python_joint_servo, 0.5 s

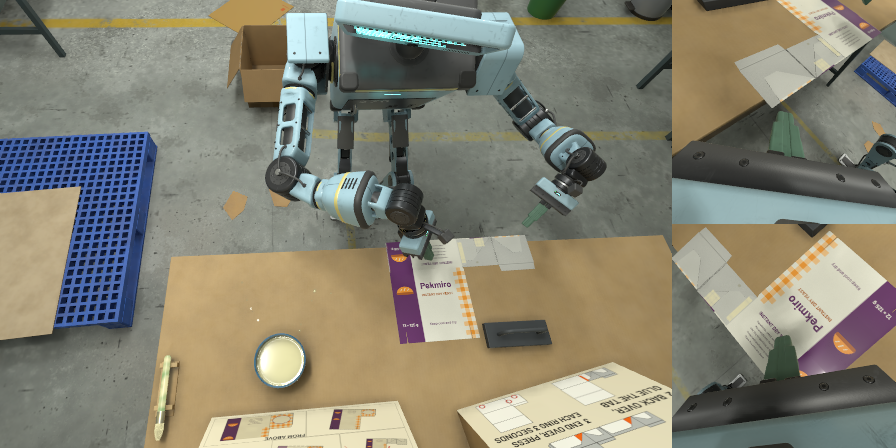R joints 109 14 -62 88 -112 81 5, 605 39 827, 26 45 -86, 87 -49 1, 0. L joints 39 47 17 115 -96 81 -34, 506 359 778, 50 -59 -63, -76 -65 1, 0. Torso joints 248. Base. Camera 910 -253 1679, -43 6 -90, 7 100 4
right.servo_j([1.906, 0.243, -1.083, 1.537, -1.959, 1.415, 0.087])
right.gripper.move(0.000)
left.servo_j([0.688, 0.813, 0.295, 2.012, -1.670, 1.406, -0.587])
left.gripper.move(0.000)
torso.move(0.248)
base.move(0.000, 0.000, 0.000)

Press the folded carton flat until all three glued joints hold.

right.servo_j([1.794, 0.421, -1.089, 1.806, -1.979, 1.421, 0.165])
left.servo_j([0.625, 0.687, 0.286, 1.921, -1.668, 1.285, -0.783])
